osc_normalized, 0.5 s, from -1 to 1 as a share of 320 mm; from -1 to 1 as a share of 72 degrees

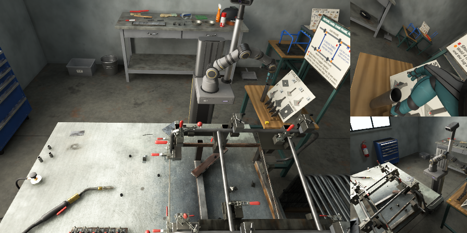R -71 530 230, 0 0 -100, -69 72 0, 75, tips 13 -4 104, 18 83 105, 3 83 105. Base. Camera 1550 -329 1198, -76 3 -66, 1 100 3

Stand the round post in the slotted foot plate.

[0.014, 0.015, -0.126, 0.000, 0.000, 0.000, -0.40, -0.002, 0.031, 0.000, 0.000, -0.032, 0.000, 0.001, -0.031, 0.000, 0.000, 0.000, 0.000]
